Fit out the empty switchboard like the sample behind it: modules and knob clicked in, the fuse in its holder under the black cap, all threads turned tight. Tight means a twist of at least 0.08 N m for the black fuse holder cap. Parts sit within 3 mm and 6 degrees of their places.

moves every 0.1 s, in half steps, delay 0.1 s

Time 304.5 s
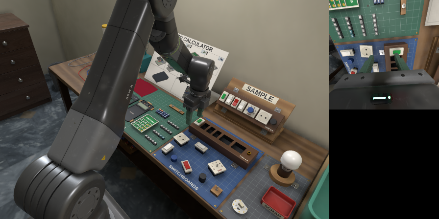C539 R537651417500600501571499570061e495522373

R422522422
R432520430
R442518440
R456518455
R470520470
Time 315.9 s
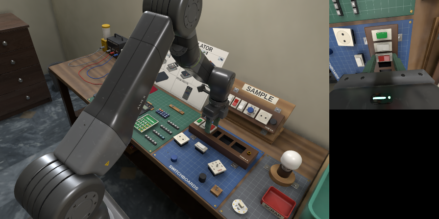C539 R558659416500600500571500570047e509533376

R497520497
R497508497
R497496497
R497494497
hold
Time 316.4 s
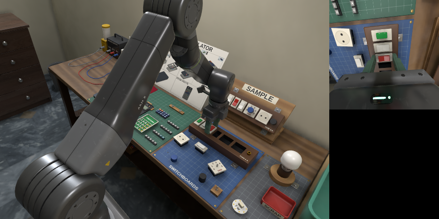C539 R558660416500600500571500570047e509533375

hold
R499494496500500502513
hold
hold
R498494499498500500500
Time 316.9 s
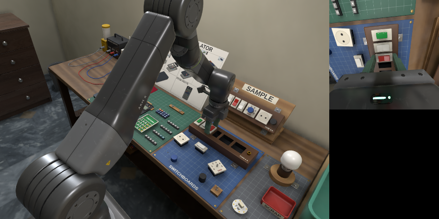C539 R558660415500600501571500570058e509533375

hold
hold
R499486496500502500500
R499462494500506500500
R493450487500526500503
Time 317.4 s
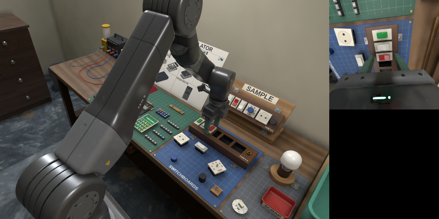C539 R558657415500600500572500569060e509532375

R484458475500554500500
R479480466500576500500
R478502462500586500500
R476514461500588500500
R476516459500588500500
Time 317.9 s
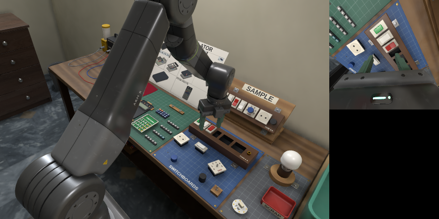C539 R554652408500600500599500516063e505524369

R476516461500586500500
R477516464500582500500
R480514470500572500500
R483512473500560500500
R487514479500546500500
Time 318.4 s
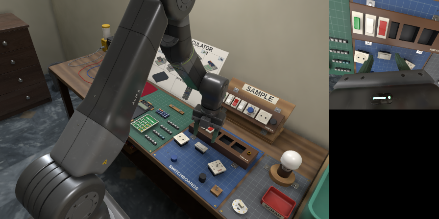C539 R548656399500600500584500445063e504522367

R490518484500534500500
R496516491500520500500
R497508495
hold
hold
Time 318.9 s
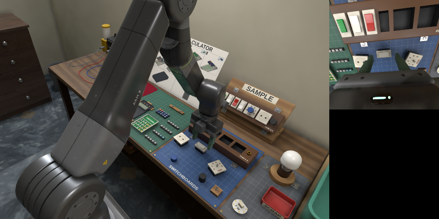C539 R546660396500600500570500428063e505523368

R500498500500500500500
R500510500
R500528498
R498532499
R498524499
R500510500500500500473
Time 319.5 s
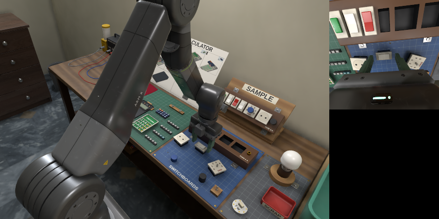C539 R546664396500600500570500428063e507526370

R500502498
hold
hold
hold
hold
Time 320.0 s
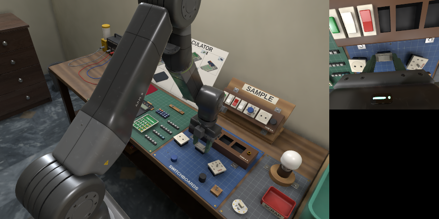C539 R546666396500600500570500428047e507527371

R500486500500496500500
R505460503500488500500
R513446509500466500500
R523450517500438500500
R533464525500418500500
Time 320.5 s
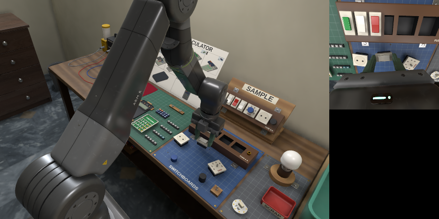C539 R548658398500600500582500442047e505523368

R536474528500410500500
R536480528500408500500
R535480526502406500500
R533482525502410500500
R530482524500418500500
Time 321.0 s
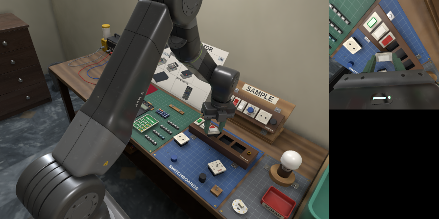C539 R558651405500600500597500524047e507524367

R526492521500430500500
R520506516502444500500
R513520511502462500500
R505526505500480500500
R502520501
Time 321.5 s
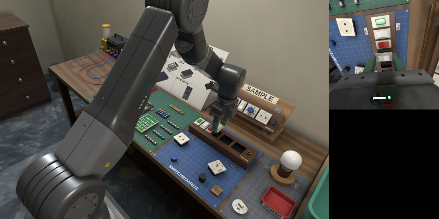C539 R564653410499600500572500569047e511529370

hold
hold
hold
R498502499
R497506497500498500500
R499512496
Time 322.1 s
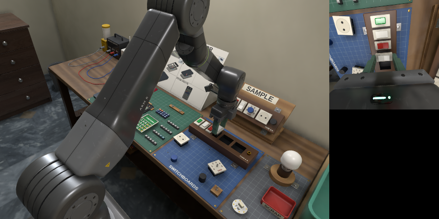C539 R564655410500600500572500570047e512530371

R500516498
R500514498
hold
hold
R498516499
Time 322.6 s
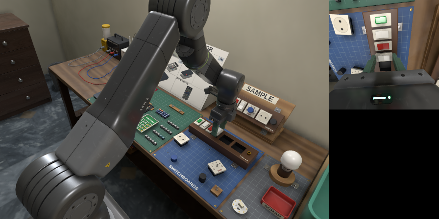C539 R564657410500600500571500571047e512532372

R498526499
R498530499
R498532499
R498532499500500500500
R498526499
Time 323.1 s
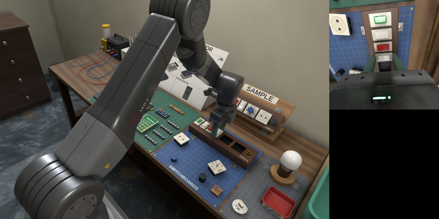C539 R564660410500600500571500571047e513533373

R498510499
R498498499
R498494499
hold
hold
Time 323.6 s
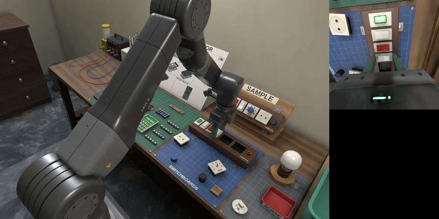C539 R564660410500600500571500571047e513533373

R498494499500500500513
hold
hold
hold
R500500498
hold
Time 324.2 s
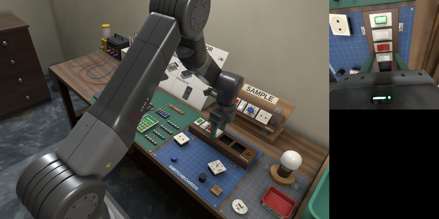C539 R564659410500600500571500571060e513533372

R500486498
R499462496
R494456477500480500503
R490474443500448500500
R486496417500426500500
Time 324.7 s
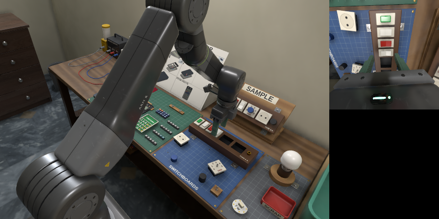C539 R563653407500600500562500578060e511528369

R485508405500416500500
R484512407500414500500
R485514411500416500500
R487514421500426500500
R488512433500438500500
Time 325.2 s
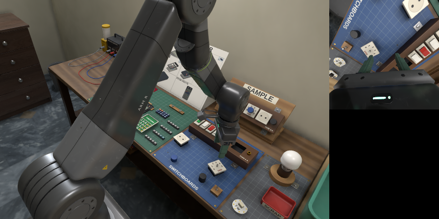C539 R559656383500600501491499600063e512521359

R490512449498452500500
R492516465498468500500
R495516481500482500500
R498508492
hold
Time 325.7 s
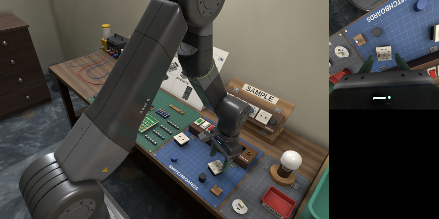C539 R558660372500600500459500591063e515520356

hold
R498518500
R498534500
R500530500
R500516500500500498473
R498506499
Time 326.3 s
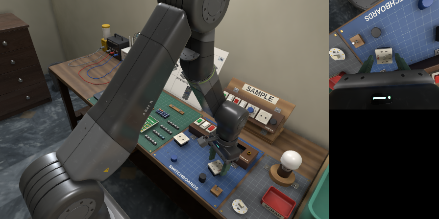C539 R558665373500600500459500591063e517524358

hold
hold
hold
hold
R500494500500502500500
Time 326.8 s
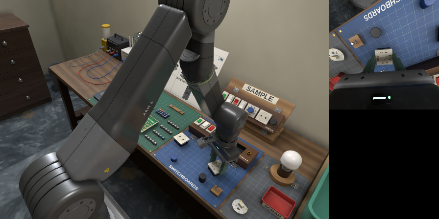C539 R558666373500600500459500591047e517525359

R501474506500508500500
R506454515500518500500
R515450537500544500500
R527456559500572500500
R534468572500586500500
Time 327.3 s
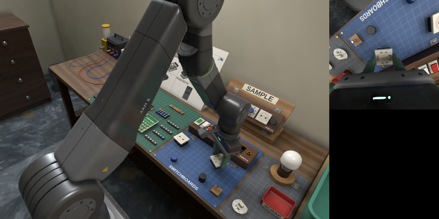C539 R560658377500600500475500597047e514521357

R534478574500588500500
R531484571500582500500
R527486561502574500500
R522492550502562500500
R518498539500550500500
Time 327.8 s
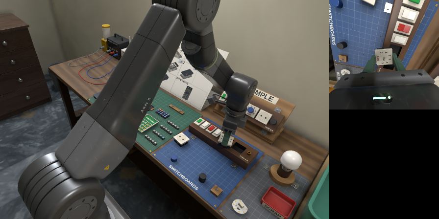C539 R569652396500600500550500587047e514526363

R510510526500532500500
R505516513501516498500
R501512504501506498500
R500504498500502500500
hold
